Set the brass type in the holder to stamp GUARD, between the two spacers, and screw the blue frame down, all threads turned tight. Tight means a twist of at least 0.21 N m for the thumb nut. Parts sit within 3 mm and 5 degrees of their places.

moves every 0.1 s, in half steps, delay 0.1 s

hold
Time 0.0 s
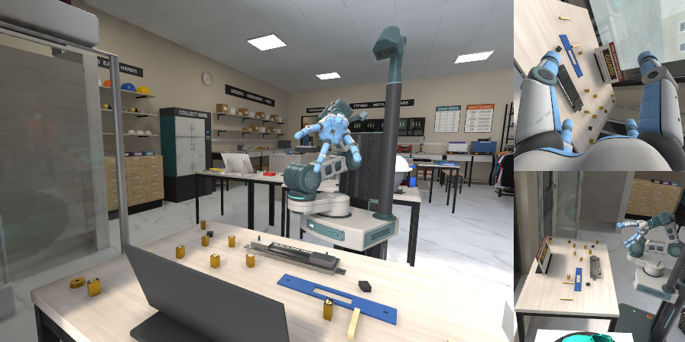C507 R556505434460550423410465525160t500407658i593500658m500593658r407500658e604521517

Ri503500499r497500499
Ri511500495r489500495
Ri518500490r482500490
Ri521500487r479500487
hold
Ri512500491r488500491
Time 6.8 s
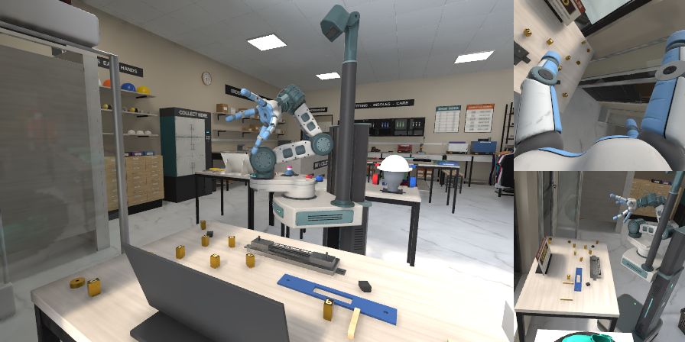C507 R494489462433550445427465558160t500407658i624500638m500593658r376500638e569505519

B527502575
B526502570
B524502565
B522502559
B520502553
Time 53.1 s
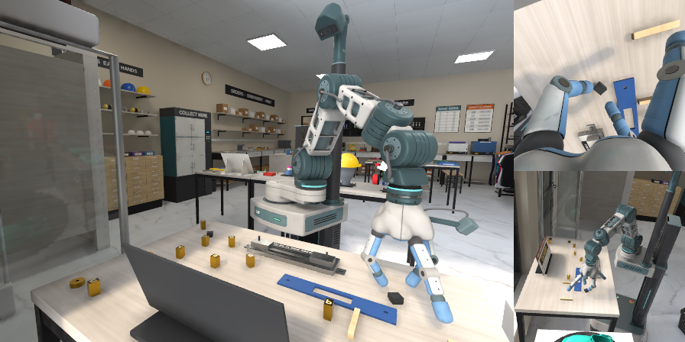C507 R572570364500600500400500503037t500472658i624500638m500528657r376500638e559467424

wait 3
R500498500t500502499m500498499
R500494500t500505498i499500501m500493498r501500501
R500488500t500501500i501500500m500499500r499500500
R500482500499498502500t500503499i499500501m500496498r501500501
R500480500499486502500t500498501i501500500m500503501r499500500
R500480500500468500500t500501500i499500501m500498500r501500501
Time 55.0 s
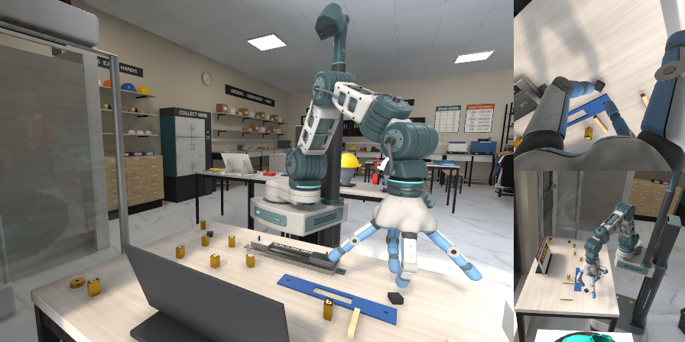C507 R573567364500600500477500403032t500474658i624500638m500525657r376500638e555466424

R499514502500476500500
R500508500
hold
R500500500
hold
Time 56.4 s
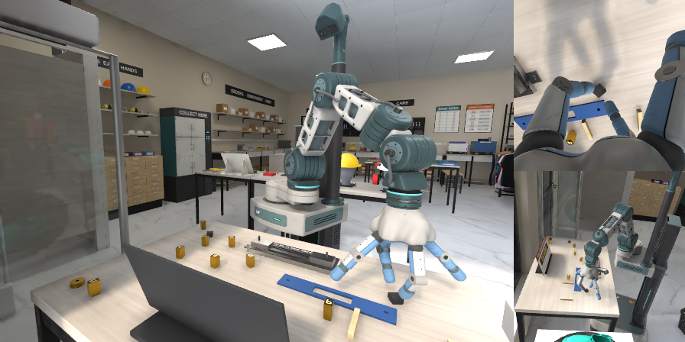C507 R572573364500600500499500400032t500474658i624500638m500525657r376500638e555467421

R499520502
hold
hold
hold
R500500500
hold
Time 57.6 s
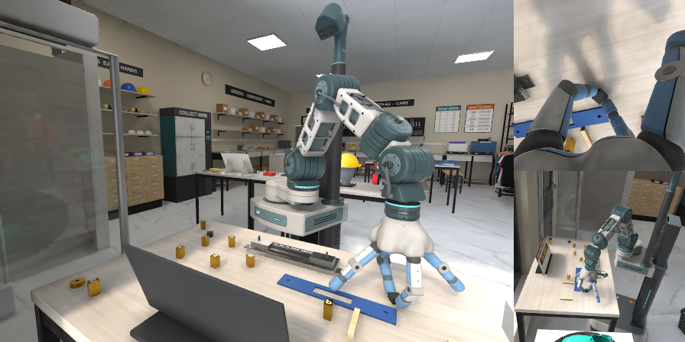C507 R572578364500600500498500400018t500483658i624500638m500519658r376500638e555469419

Rt500504497i498500502m500495497r502500502
Rt500507496i494500505m500490495r506500505
Rt500508496i493500506m500488494r507500506
Rt500507497i493500505r507500505
Ri493500505m500489495r507500505
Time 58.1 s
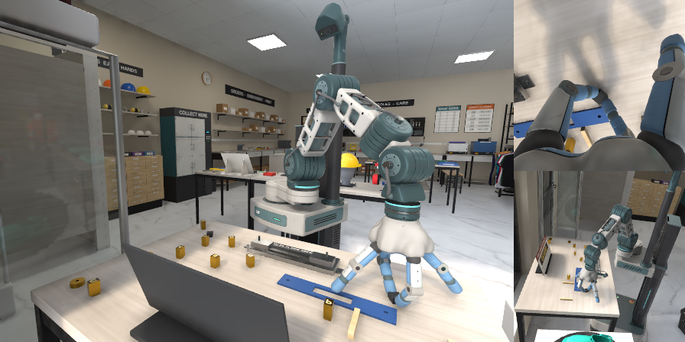C507 R572578364500600500498500400015t500484656i618500643m500518657r382500643e555469419

Ri493500505r507500505
Ri493500505r507500505
Ri493500505r507500505
Rt500506497i493500504r507500504
Rt500506498i504500497r496500497
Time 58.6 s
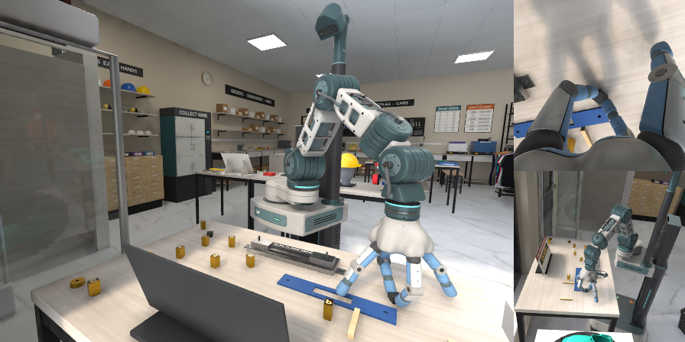C507 R572578364500600500498500400015t500484657i608500650m500519657r392500650e555469419

Ri505500497r495500497
hold
Ri505500496r495500496
Ri505500496r495500496
Ri505500496r495500496
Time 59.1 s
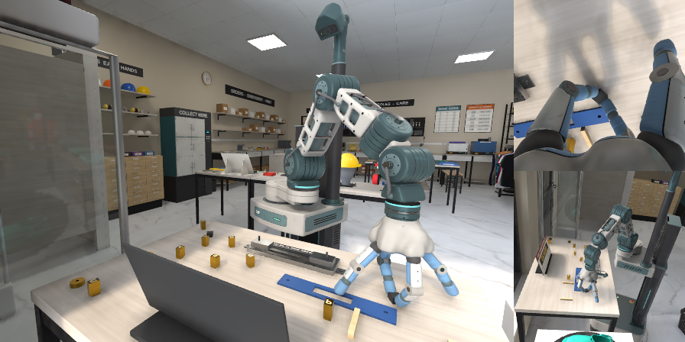C507 R572578364500600500498500400015t500484657i614500646m500518657r386500646e555469419

Ri505500496r495500496
Ri505500496r495500496
hold
hold
R500486500i505500496r495500496
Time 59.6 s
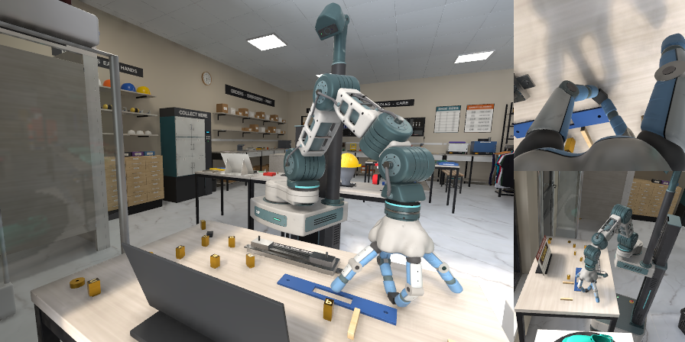C507 R572578364500600500498500400015t500484657i620500641m500518657r380500641e555469419

R499470502i505500496r495500496
R493446510500504500500
R481432521500510500500i502500498r498500498
R454440548500520500500i502500498r498500498
R429462577502526501500
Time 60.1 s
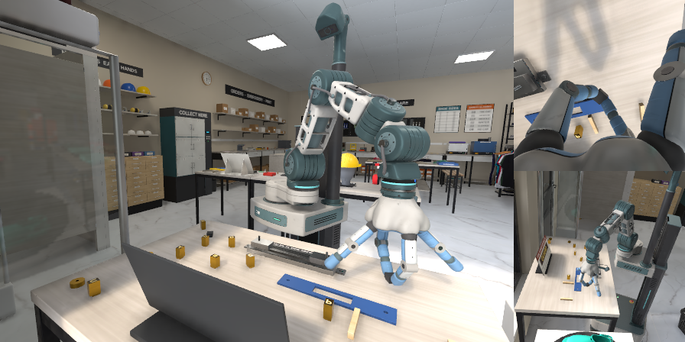C507 R569566367500600499493499400015t500484657i626500636m500518656r374500637e553465425

R416484592502530501500e465464585
R412496597503530500500e466472586
R414502598503532500500
R412504594502532501500
R423514582502530501500
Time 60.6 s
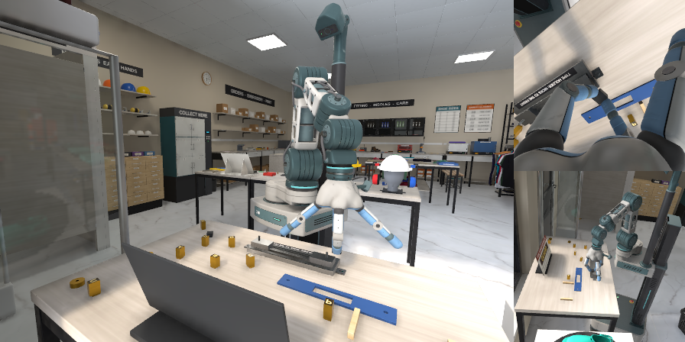C507 R545563393500600499463499407015t500484657i627500635m500518656r373500635e542455452

R440524568502528501500
R459528544502522501500
R478524524502516501500
R490514510e507498493
R498504503
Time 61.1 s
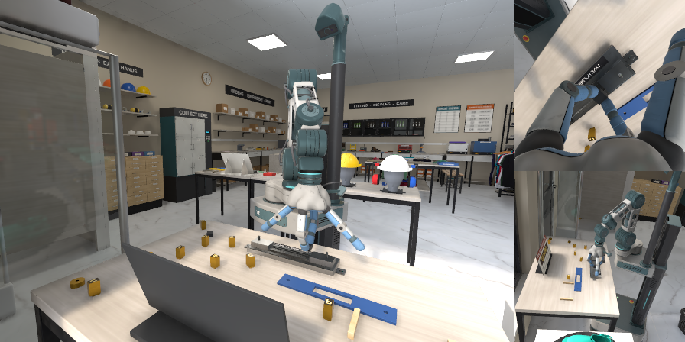C507 R536569403500600500448500415015t500484657i627500635m500518656r373500635e539455457

R500498500500500500500
hold
hold
hold
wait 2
R502504501
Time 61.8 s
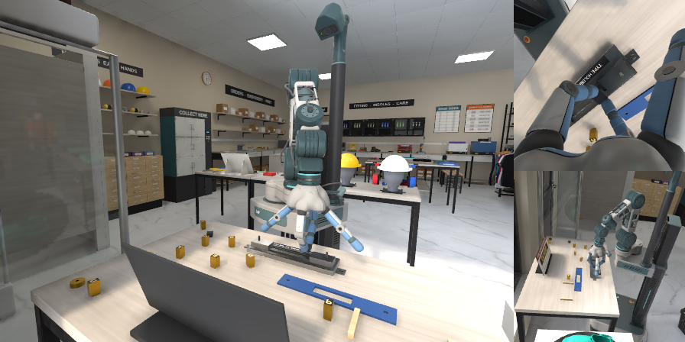C507 R536569403500600500448500415015t500484657i627500635m500518656r373500635e540455457

R502508501e510500492
R502512501e515500489
R502514501e512502486
R500514500e506502487
R500512500e504502488
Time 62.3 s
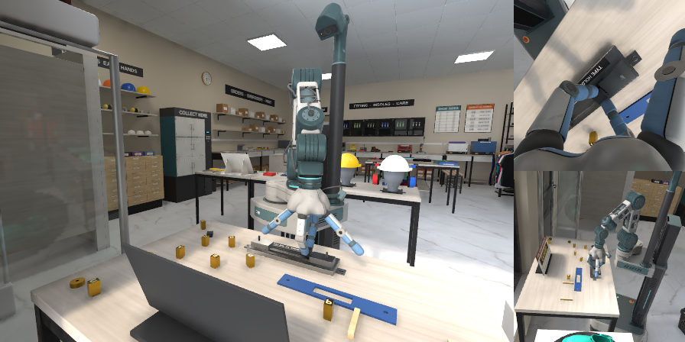C507 R536571404500600500448500415015t500484657i627500635m500518656r373500635e542455455

R501508498e505500489
R503506500e506500492
R503504500e506500495
Re507502497
R500500500
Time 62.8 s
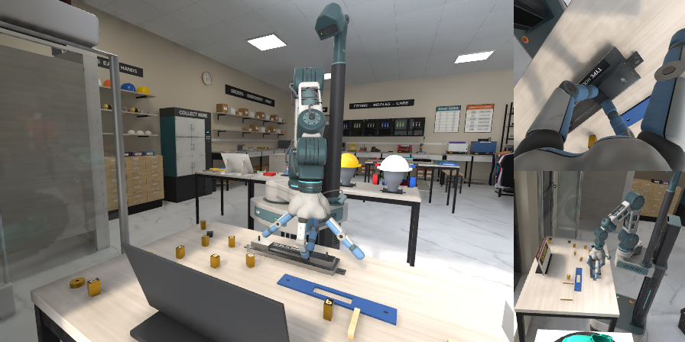C507 R536573403500600500448500415015t500484657i627500635m500518656r373500635e544455452

hold
hold
Rt500503499i501500499m500495498r499500499
Rt500501500i500500499m500501500r500500501
Rt500498500i500500501m500502500
Rt500496500m500504500
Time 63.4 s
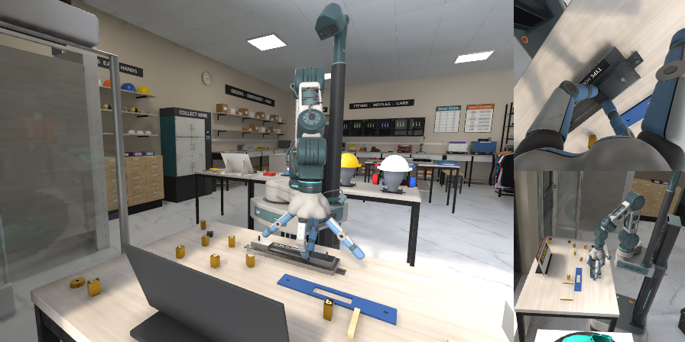C507 R536573403500600500448500415017t500483658i627500635m500519657r373500635e544455452

R500502500t500491499i499500501m500507500
Ri498500502r502500502
R500500500t500496500i498500502m500503501
Ri498500502r502500502
hold
Rr501500501
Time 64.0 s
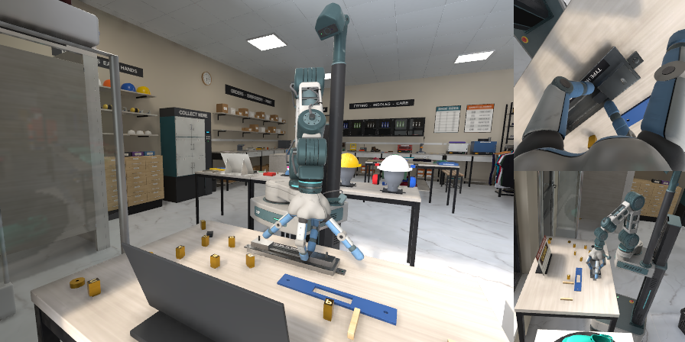C507 R536574403500600500448500415032t500474658i625500637m500526658r375500637e544455452

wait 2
R496498495
R492498490
R489498488e505502489
R492500490
R496500495
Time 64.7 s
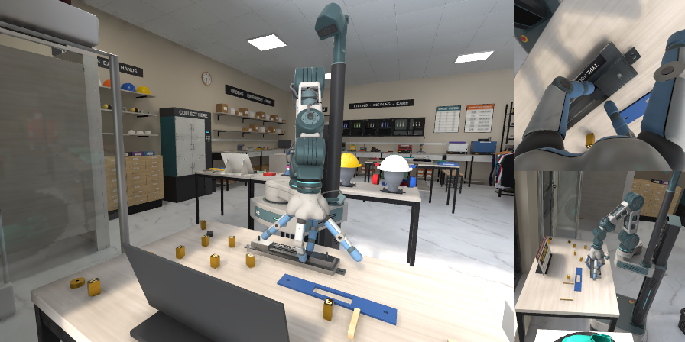C507 R535573401500600500448500415032t500474658i625500637m500526658r376500638e544456450

hold
R500498503
R506498509t500502499
R508496510e515500513
R504492508e518500513
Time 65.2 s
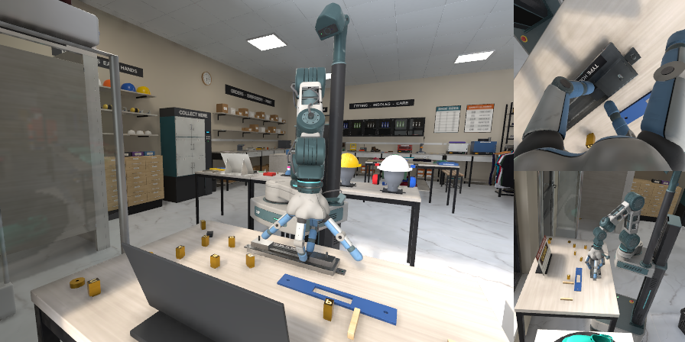C507 R535573402500600500448500415032t500475657i625500637m500526658r376500638e545456451

hold
hold
hold
hold
hold
R499486502
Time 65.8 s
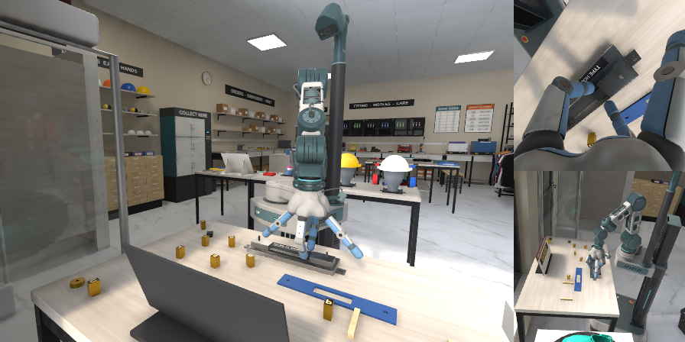C507 R536572403500600500448500415032t500475657i625500637m500526658r376500638e547456452

R493472503500502500500e516498523
R471458509500514500500e520498531
R447452516500528500500e513498534
R413464527500550500500e499498519
R385484534500568500500e485500497
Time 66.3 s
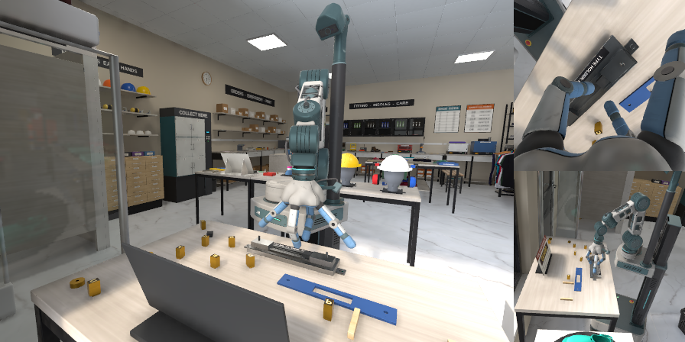C507 R530564404500600499440500420032t500475657i625500637m500526658r376500638e550455459

R374498541502578501500
R371500541502582501500
R372500540500584500500
R372500540500582500500
R372500540502582501500
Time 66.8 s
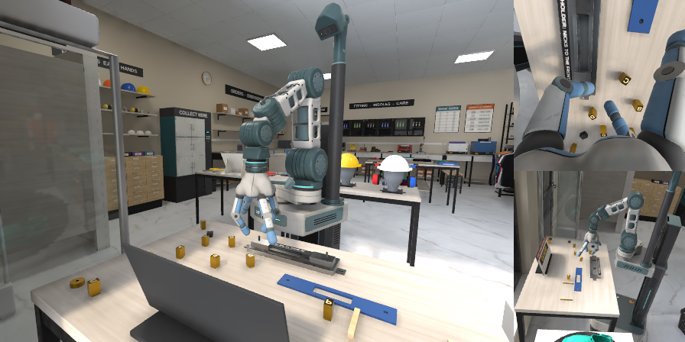C507 R499562414500600499403500478032t500475657i625500637m500526658r376500638e541455455

R375502539502582501500
R390512535500580500500
R409520529499576502500
R441522517499560502500
R467520509500540503500
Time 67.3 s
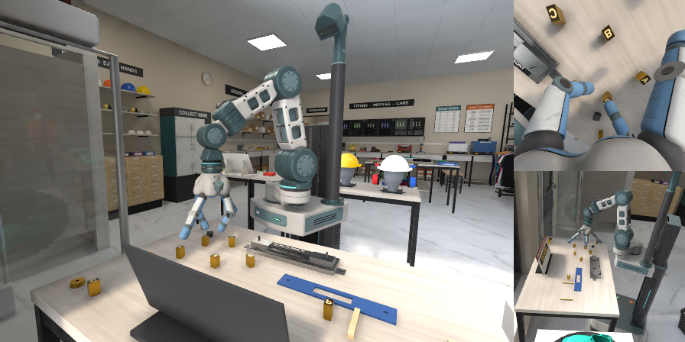C507 R469565424501600500413501549032t500475657i625500637m500526658r376500638e521457449

R488512504500518503500
hold
R502500501500500500500
hold
hold
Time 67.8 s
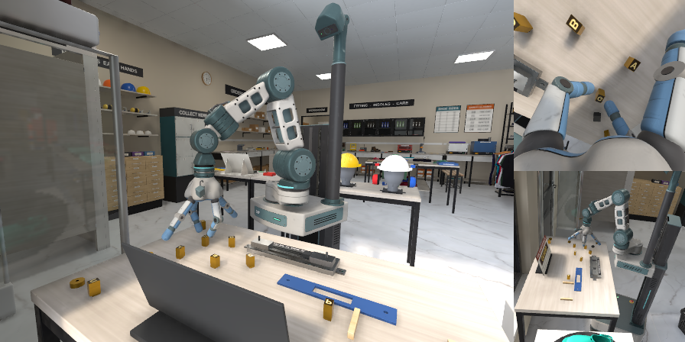C507 R464567425500600500423500564032t500475657i625500637m500526658r376500638e516458448

hold
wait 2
R499494502
R499486504500498500500
R499478519500488500500
R499476536500476500500
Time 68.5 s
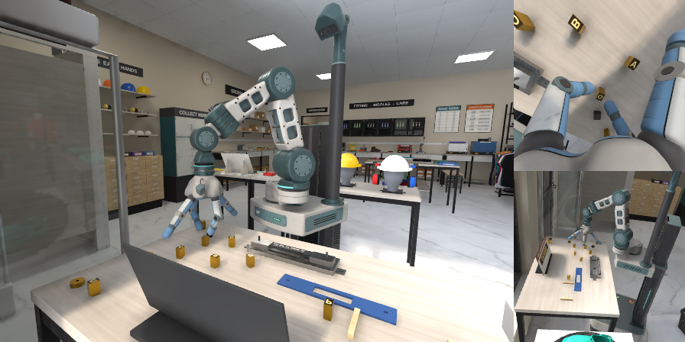C507 R464565425500600500422500563032t500475657i625500637m500526658r376500638e517458449

R499484553500456500500
R498494565500438500500
R498506569500430500500
R497518567503430500500
R499528553503444500500
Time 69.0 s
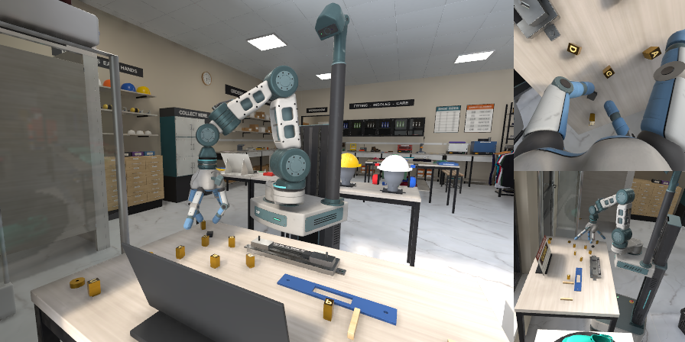C507 R464564442500600499401500513032t500475657i625500637m500526658r376500638e520456454

R500534539500462500500
R500528524500482500500
R501518513
R501508506
R499502502
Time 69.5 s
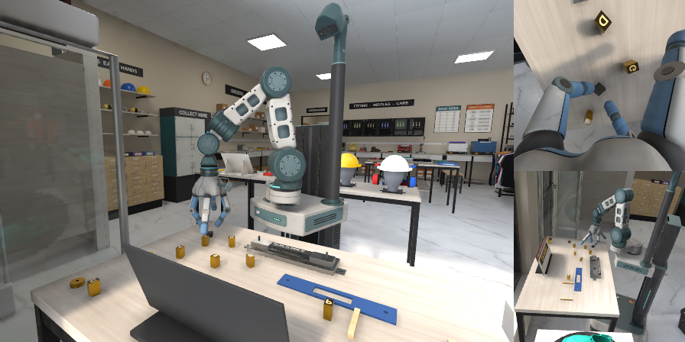C507 R464570448500600499400500496032t500475657i625500637m500526658r376500638e517456455

hold
hold
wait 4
R500506500
R500514500
R500526503
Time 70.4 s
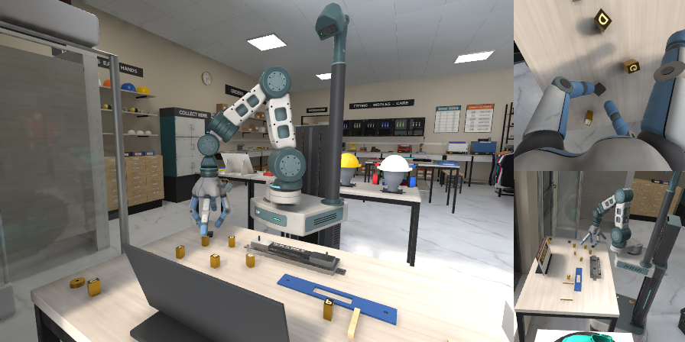C507 R464572448500600500400500496032t500475657i625500637m500526658r376500638e515456455

R500532503
R500528500500498500500e482514495
R500520500
hold
hold
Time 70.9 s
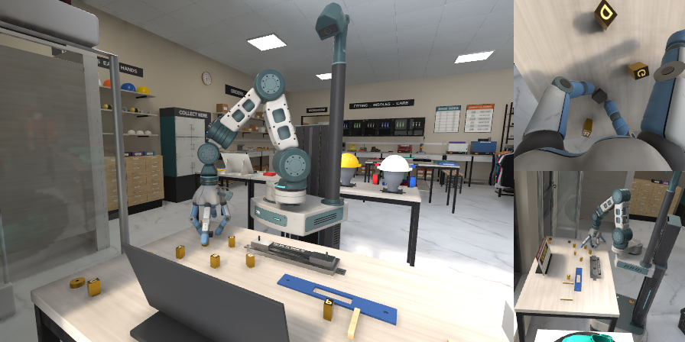C507 R464578448500600500400500495032t500475657i625500637m500526658r376500638e511458454

R500500500
hold
hold
Rt500504501m500494500
hold
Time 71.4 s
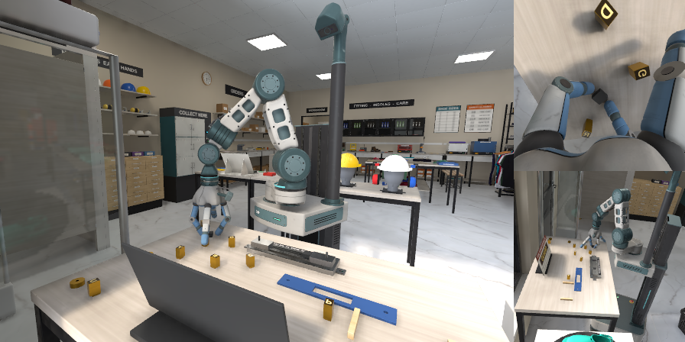C507 R464578449500600500400500495031t500475657i625500637m500525658r376500638e511458454

Rt500505500m500494500
Rt500504499
Rt500505498i498500502m500494497r501500501
Rt500507497i493500506m500490495r504500504
Rt500508497m500487494r507500506
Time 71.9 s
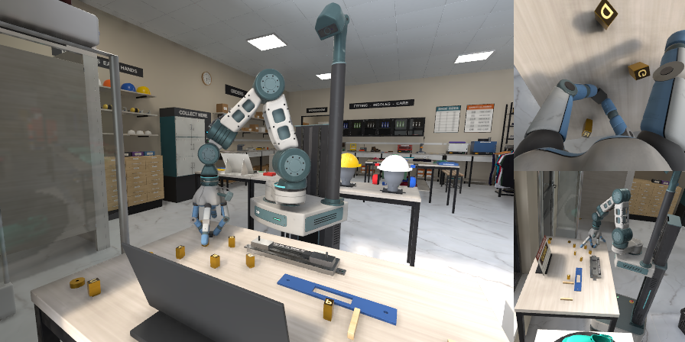C507 R464578449500600500400500495017t500482657i624500639m500518657r376500638e511458454

Rt500507497i493500506m500489495r507500506
Ri493500505r507500505
Ri493500505r507500505
Ri493500505r507500505
Ri493500505r507500505
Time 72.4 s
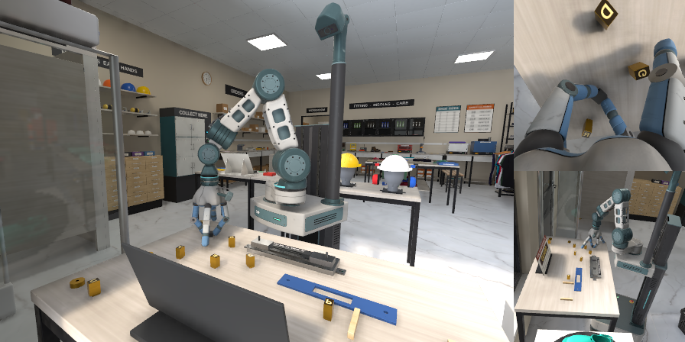C507 R464578449500600500400500495015t500483657i613500647m500517657r387500647e511458454

Ri493500505r507500505
Ri502500499r498500498
Ri502500498r497500498
Ri502500499
Ri502500499r495500496
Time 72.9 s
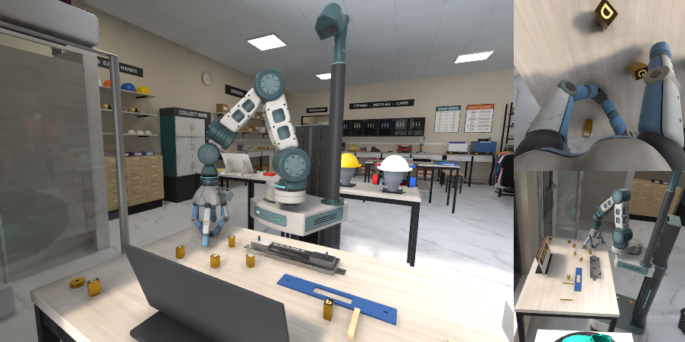C507 R464578449500600500400500495015t500483657i609500650m500517657r389500649e511458454

Ri502500498r496500497
Rr496500497
Ri502500499r495500496
hold
hold
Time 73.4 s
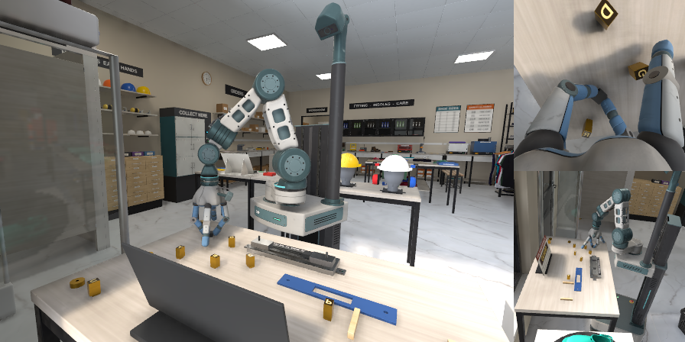C507 R464578449500600500400500495015t500483657i612500648m500517657r383500644e511458454

hold
R500488500i502500499r496500496
R500474500500504500500r495500496
R506452495500516500500r495500496
R518436488500534500500i502500499r495500496
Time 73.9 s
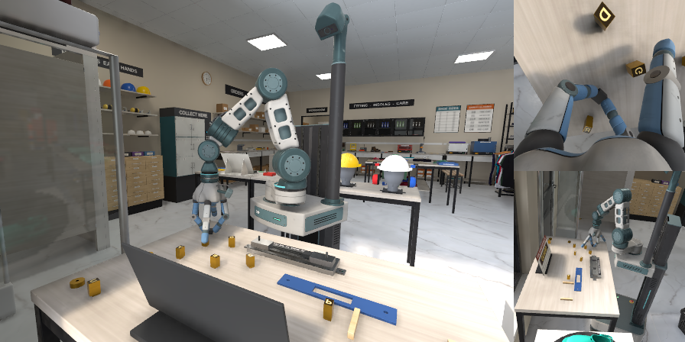C507 R464574448500600500400500498015t500483657i613500647m500517657r378500639e513457454

R548440470500562500500r498500498
R576458451500586500500i502500499r498500498
R594478439500598497500
R600492438498602499500
R601500436498604499500
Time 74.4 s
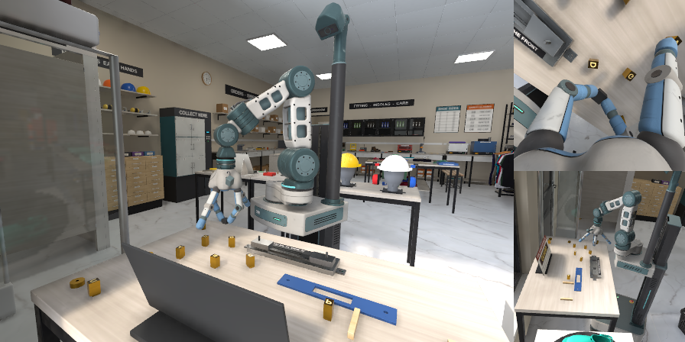C507 R481563438500600500421500561015t500483657i615500646m500517657r374500636e534455456

R601500436498604499500
R599502435498604499500
R598504437498604499500e542504510
R585514445498602499500e529506501
R572524457498598499500
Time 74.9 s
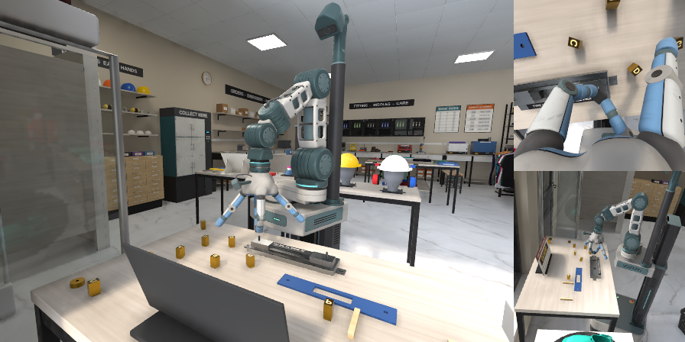C507 R507564421499600501502499600015t500483657i615500646m500517657r374500636e549455460

R542526471498576499500
R523522484498552499500
R510512492498526499500
hold
hold
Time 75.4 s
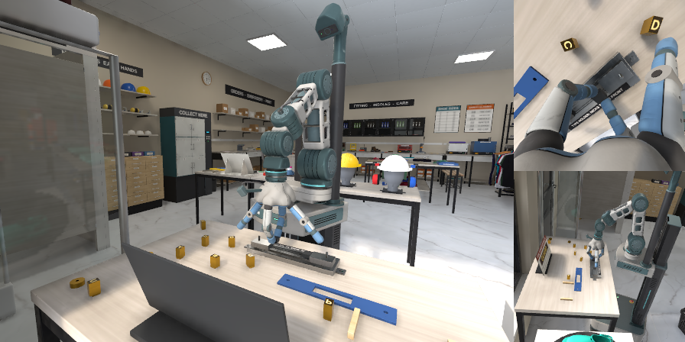C507 R516569416500600500550500586015t500483657i615500646m500517657r374500636e550456458

R499498502
hold
hold
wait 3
R502504501
R503508502
